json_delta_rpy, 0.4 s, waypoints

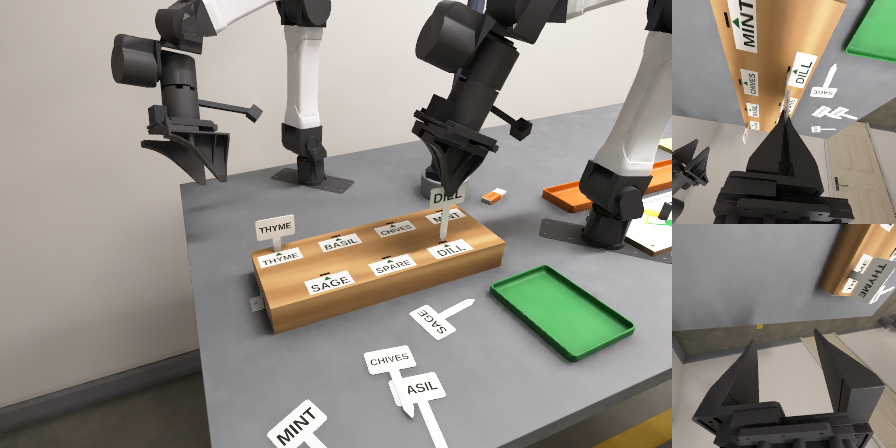R 338 -327 975, 40 25 -88, 22 91 36, 75. L 253 67 992, 31 -29 -90, 66 75 -1, 0. Camera 801 178 1273, -74 -42 -53, -47 88 -4

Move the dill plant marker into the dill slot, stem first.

{"right": {"position": {"x": 0.0, "y": -0.1, "z": 0.1}}, "left": {"position": {"x": -0.9, "y": 1.0, "z": -6.4}, "rotation": {"roll": -0.2, "pitch": -0.1, "yaw": 0.0}, "grip": 0.00}}
